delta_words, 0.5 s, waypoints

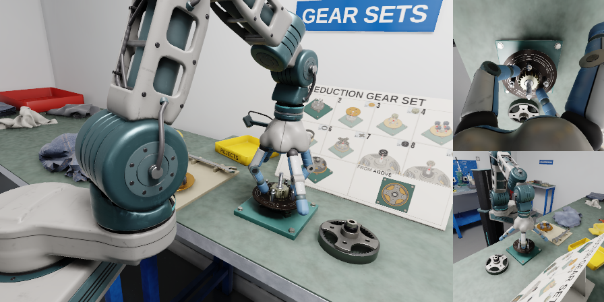R 133 300 573, 0 100 0, 99 0 17, 52, tips 0 -35 158, 124 0 138, 0 36 158, -124 0 138. Base. Camera 371, 1 36 93, 100 -4 0

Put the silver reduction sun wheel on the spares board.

R down 2 tipaway 0 close 12t500506500i500500500m500494500r500500500 B500500500
